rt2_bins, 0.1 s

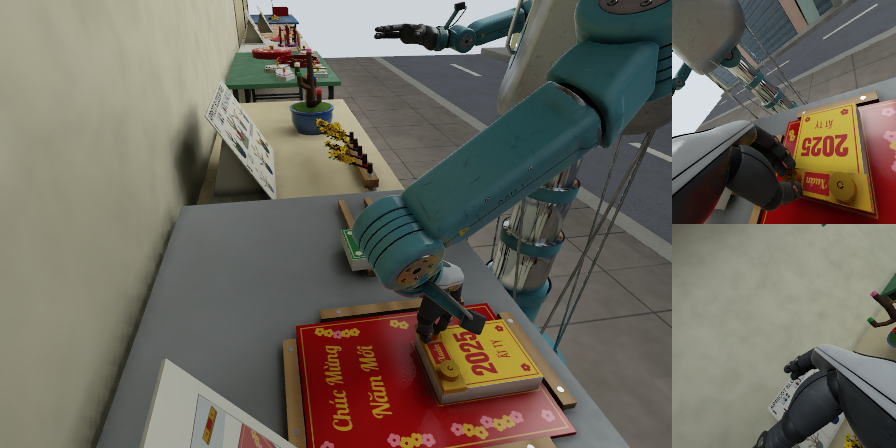R 464 -95 340, 7 100 3, 100 -7 1, 96, tips 15 -12 123, 21 106 124, 4 106 125. L 66 569 57, 0 0 -100, 7 100 0, 16, tips 16 -31 124, 24 -63 125, 7 -62 125. Base. Camera -23 948 459, 46 -71 -54, -84 -55 0

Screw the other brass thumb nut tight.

0 128 128 128 128 128 128 0 128 128 128 128 128 128 128 128 128 128 128 128 128 127 131 251 128 131 129 128 127 128 128 126 128 128 128 128
